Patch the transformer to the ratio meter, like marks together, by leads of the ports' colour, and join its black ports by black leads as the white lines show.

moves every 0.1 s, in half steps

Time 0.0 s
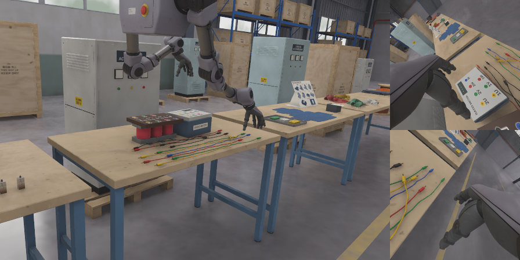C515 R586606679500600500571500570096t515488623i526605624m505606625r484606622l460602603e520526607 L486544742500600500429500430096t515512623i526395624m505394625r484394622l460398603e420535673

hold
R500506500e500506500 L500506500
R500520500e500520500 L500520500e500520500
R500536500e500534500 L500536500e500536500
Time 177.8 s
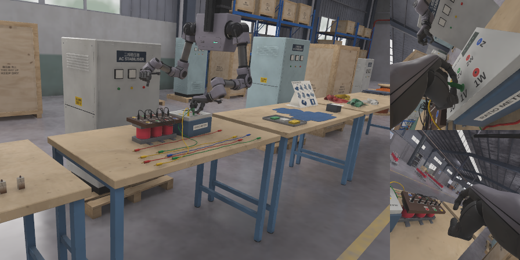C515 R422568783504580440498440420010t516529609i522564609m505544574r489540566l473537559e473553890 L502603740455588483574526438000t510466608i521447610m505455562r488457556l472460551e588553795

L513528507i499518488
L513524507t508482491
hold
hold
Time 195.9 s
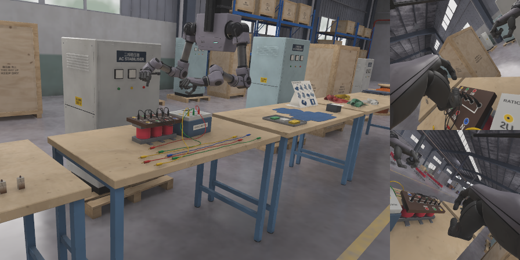C515 R421569783503580440497440420010t516529609i522564609m505544574r489540566l473537559e473553889 L485568725440580497579560511010t515471608i522436609m505456575r489460566l473463559e585553789

B514516476
B519521469
B523525462
B527529457
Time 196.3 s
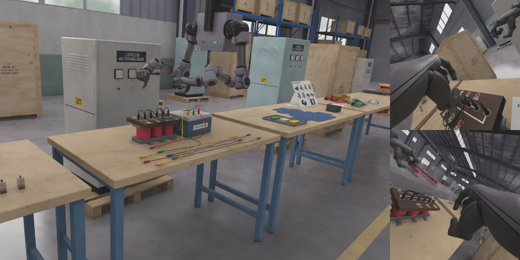C515 R416568782497580440489440421010t516529609i522564609m505544574r489540566l473537559e478553884 L474568718439580503580560503010t515471608i522436609m505456575r489460566l473463559e581553774

B532533450
B536538443
B538540439
B542543433
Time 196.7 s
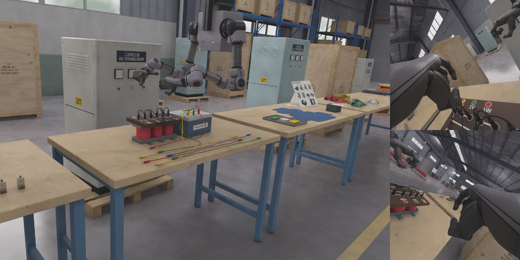C515 R407569782487580441475440424010t516529609i522564609m505544574r489540566l473537559e485553872 L453568709441580513579560489010t515471608i522436609m505456575r489460566l473463559e569553746

B545545430
B547547427
B549549424
B549550423
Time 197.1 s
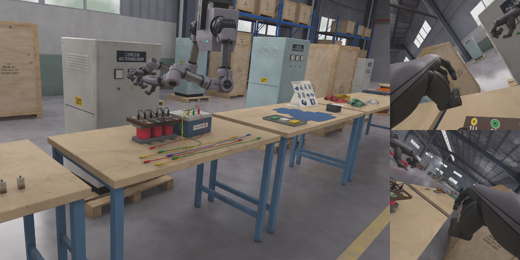C515 R397568783476580445461440431010t516529609i522564609m505544574r489540566l473537559e492553854 L428568702445580524575560474010t515471608i522436609m505456575r489460566l473463559e546553714

B550551420
B552552418
B551551421
B550550422
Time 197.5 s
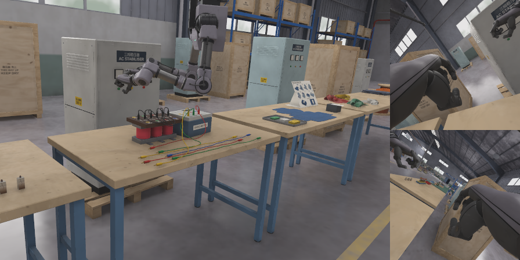C515 R384568788462580453444440444010t516529609i522564609m505544574r489540566l473537559e495553834 L392568702453580538566560455010t515471608i522436609m505456575r489460566l473463559e514553684

B551551421
B550550423
B546547428
B544544430
